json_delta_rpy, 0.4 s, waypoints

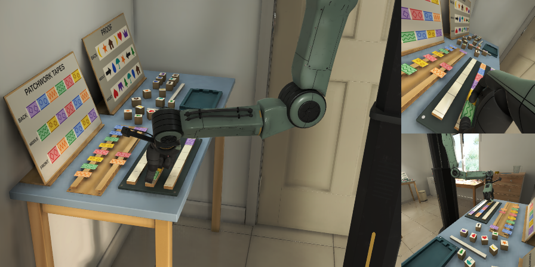R 487 141 828, 22 6 -97, 30 -95 1, 20, tips 23 28 129, 23 83 131, 8 52 84, -13 49 75. Base. Camera -183 1212 1565, 40 -81 -43, -89 -45 3

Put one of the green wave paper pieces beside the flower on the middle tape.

{"arm": {"position": {"x": -2.7, "y": -0.2, "z": -2.2}, "rotation": {"roll": 0.2, "pitch": 0.4, "yaw": -2.0}, "grip": 0.15, "thumb": {"thumb_x": 0.1, "thumb_y": 1.6, "thumb_z": -0.9}, "index": {"index_x": 0.0, "index_y": -2.9, "index_z": -1.0}, "middle": {"middle_x": 0.0, "middle_y": 0.0, "middle_z": 0.7}, "ring": {"ring_x": 0.0, "ring_y": 0.0, "ring_z": -0.1}}}
